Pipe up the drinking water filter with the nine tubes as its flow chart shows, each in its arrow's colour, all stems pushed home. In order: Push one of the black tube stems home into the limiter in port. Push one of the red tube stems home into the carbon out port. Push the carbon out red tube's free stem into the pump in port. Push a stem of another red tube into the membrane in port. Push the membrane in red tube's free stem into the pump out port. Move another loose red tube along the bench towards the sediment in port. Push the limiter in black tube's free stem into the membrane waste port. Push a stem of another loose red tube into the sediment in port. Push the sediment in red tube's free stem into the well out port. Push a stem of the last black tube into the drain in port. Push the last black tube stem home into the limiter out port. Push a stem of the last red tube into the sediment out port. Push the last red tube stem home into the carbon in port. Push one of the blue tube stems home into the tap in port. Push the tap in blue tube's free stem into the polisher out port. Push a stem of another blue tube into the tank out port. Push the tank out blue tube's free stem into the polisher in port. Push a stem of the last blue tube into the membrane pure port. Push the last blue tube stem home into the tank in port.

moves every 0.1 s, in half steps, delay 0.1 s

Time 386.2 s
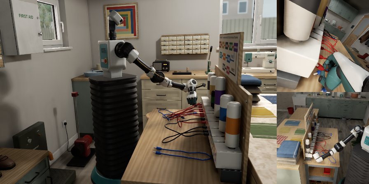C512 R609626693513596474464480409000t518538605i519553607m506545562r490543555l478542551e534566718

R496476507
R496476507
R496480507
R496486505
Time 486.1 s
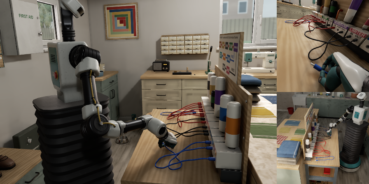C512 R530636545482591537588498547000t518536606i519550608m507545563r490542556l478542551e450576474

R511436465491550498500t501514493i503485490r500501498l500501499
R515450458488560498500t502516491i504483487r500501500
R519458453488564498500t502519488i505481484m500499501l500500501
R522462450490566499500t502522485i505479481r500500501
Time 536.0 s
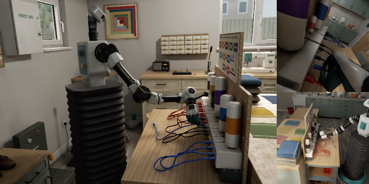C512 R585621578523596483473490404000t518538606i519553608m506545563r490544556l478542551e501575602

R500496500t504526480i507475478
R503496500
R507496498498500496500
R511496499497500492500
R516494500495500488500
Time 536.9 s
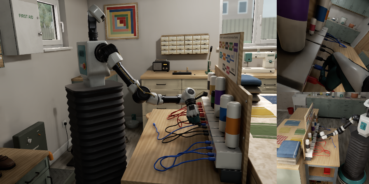C512 R587622578529594481473489404000t518539606i519554608m506546563r490544556l478542551e500575602

R527490502
hold
Ri507473477
R513492500
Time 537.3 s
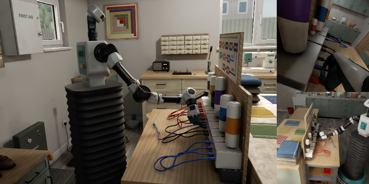C512 R589622578530594482473490404000t518540606i519555608m506546563r490544556l478542551e501574603

R503494500
R497496497
hold
hold
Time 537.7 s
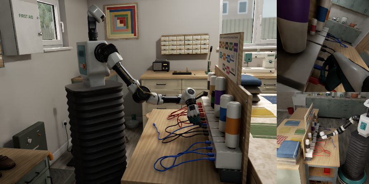C512 R588622578531593482473490404000t518540606i519554608m506546563r490544556l478542551e500575602

hold
Rt503523483i506476480m500499501r500499501l501499501
R499496502t502510492i503489491m500499504r500499502l501498503
Rt500495499i500506498m500499508r500496506l501498506
Rt499488500i498512499m500499509r500498508l501498507
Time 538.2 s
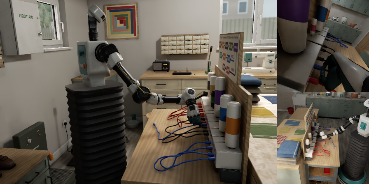C512 R588622578531593482473490404000t518539606i519554608m506545564r490543557l478541552e500575602

Rt499486501i498514500r500499507l500499505
R497496503t500487502i499508501m500499503r500500504l500499503
Rt501488503m500500502
Rt501488503
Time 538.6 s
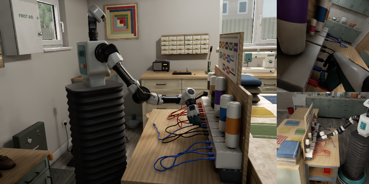C512 R588621577531593481473490404007t517532604i518566607m506543573r490540565l478539559e500575601

Rt501488503
R499498510
R499492510t500488502
R498482512i499503502
R498470512t500488501
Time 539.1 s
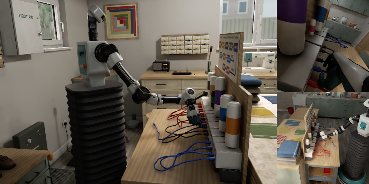C512 R588621577531593481473490404011t518529606i518566607m506543574r490540566l479539559e500575601

R497458513i500501500
R493454515501498498500i500498499
R484464518501492498500
R471484515500484500500t499505500
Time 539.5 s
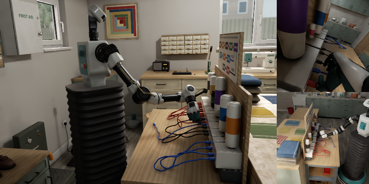C512 R588615578531593481473490404021t518519607i517568608m506543574r490540566l479539559e499575599

R460492519501472498500t499509500
R448498527501460498500t500508499
R438502536501448498500
R429506547503440500500
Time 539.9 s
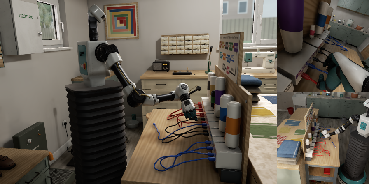C512 R581614582534593487489490401015t517526607i517567608m506543574r490540566l479539559e490578591

R427508548504438498500
R429512550504436498500
R429516550504436498500
R432516549506436500500
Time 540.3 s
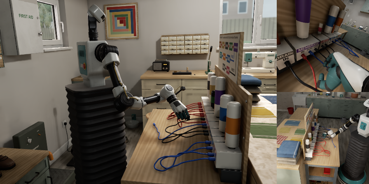C512 R568616591537593503528492404013t517527606i517567608m506543574r490540566l479539559e472578575

R432516549506436500500
R432516549504436501500
R434516549504436501500
R433518551504436501500
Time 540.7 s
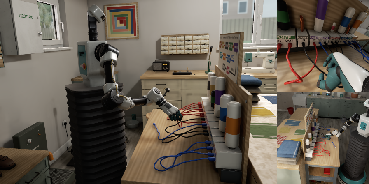C512 R555619600533592520564494424013t517527606i517567608m506543574r490540566l479539559e458570562

R434518549504436501500
R434520549504436501500
R436518551504436501500
R437520549504438501500
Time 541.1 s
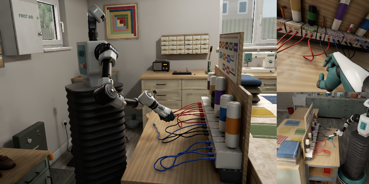C512 R541623610521592534590496457013t517527606i517567608m506543574r490540566l479539559e451560552

R441518547503440503500
R448518542503446503500
R456514539503454503500
R466512531502464501500
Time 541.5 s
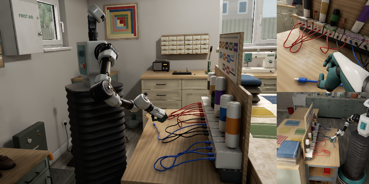C512 R529626619505591541600497494013t517527606i517567608m506543574r490540566l479539559e447555549

R474508525502472501500
R484504515502482501500
R494500508
R499500504
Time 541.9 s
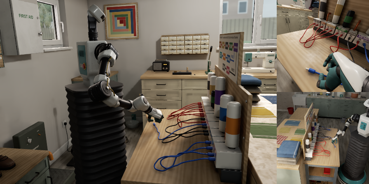C512 R523628623496591542599498514013t517527606i517567608m506543574r490540566l479539559e445555549

hold
hold
R501514514497500500500t500501500i500499500
R501530524t500502499i501495498m500500499r500500499
